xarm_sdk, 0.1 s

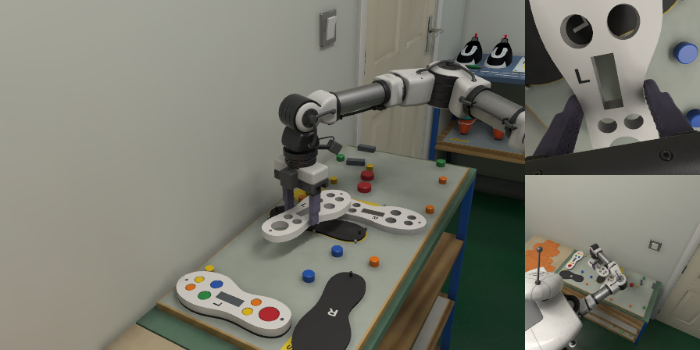R 640 313 88, 1 0 -100, -98 -18 -1, 61. Base. Camera -97 833 623, 78 -45 -44, -53 -85 -5
arm.set_servo_cartesian([640.3, 313.3, 87.8, -179.4, 0.0, -79.4])
arm.set_gripper_position(474)
base.move(0.0, 0.0, 0.0)

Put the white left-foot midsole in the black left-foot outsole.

arm.set_servo_cartesian([641.7, 299.4, 87.8, -179.4, 0.0, -59.9])
arm.set_gripper_position(414)
base.move(-0.1, -0.2, 0.0)
